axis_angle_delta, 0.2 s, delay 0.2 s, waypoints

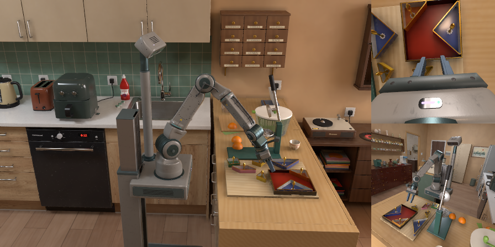R 603 1 111, 45 2 -89, 5 -100 1, 37. Base. Camera 318 -1724 1108, -9 91 -40, 100 9 -1

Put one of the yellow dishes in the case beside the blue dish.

position: -5.7 3.5 -0.8; rotation: 0.22 -0.23 0.95 1.5
base: 0.0 0.0 0.0
